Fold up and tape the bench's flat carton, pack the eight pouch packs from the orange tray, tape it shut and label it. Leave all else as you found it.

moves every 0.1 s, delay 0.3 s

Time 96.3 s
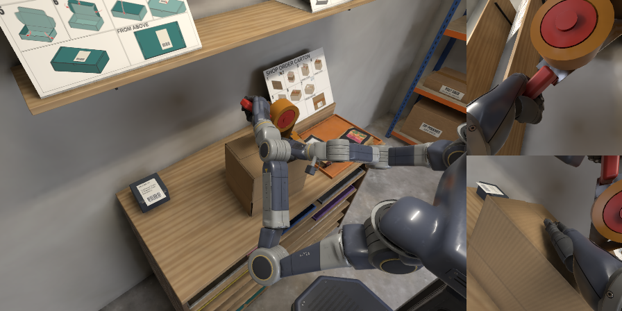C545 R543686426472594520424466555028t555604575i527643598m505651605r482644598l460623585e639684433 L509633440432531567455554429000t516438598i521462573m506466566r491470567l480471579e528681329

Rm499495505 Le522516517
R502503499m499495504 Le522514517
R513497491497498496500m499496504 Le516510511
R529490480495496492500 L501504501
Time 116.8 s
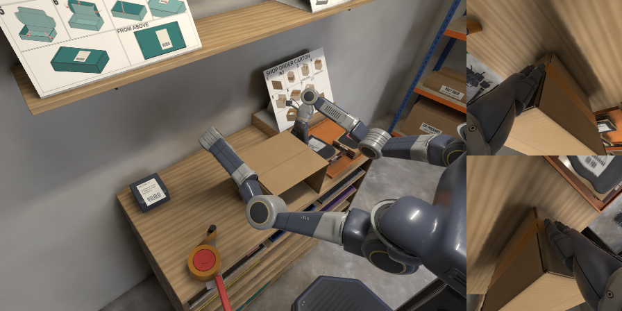C545 R553696456431539439548588501029t555604574i527642598m504653603r482643599l460623585e634673440 L517694432581538545518411542031t556397575i527356596m505346601r482355596l460378585e524659355

R511499503499501504500 L494499493504499498500m499506506
R514497502504501507500i500501499r500501499 L494497489507499501500m500505505r500499498
R514495498510500509500i500502498m500502498r500502498 L498495486512500506500t502500499i501499498m500501501
R513493492515499512500i500502498m500504496r500502498 L504493485516500510500t501500500i501498497m501496496r500498498
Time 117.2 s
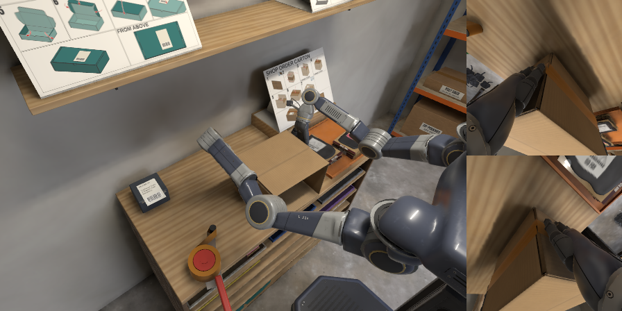C545 R555697457430537439547588501027t555604574i527641599m504650606r482642600l460623585e636675440 L515695431581536545518410540027t555396575i526359599m504350606r482357600l460378585e524660354

R512492487518499514500e526527486 L508493484519500512500t501500500m501495495r500497497
R512492486521500515500e528528481 L509492483522500514500t501501500m500496496
R512492485524500517500 L510492483524500516500m500498498r500498497
R512493484525499518500 L512494484525500517500t499499500e525538461
